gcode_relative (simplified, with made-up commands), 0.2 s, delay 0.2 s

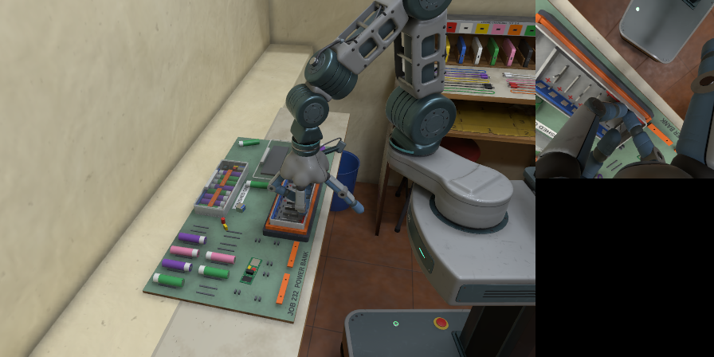R 409 -54 62, 0 0 -100, 23 97 0, 0, tips 0 -8 156, 126 0 136, 0 9 156, -20 0 125. Base. Camera 458 687 686, 4 -81 -59, -100 -2 -3

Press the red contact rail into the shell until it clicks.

G91 G1 X0.1 Y0.1 Z8.3
M100 (middle) 0.0 -2.3 -0.7
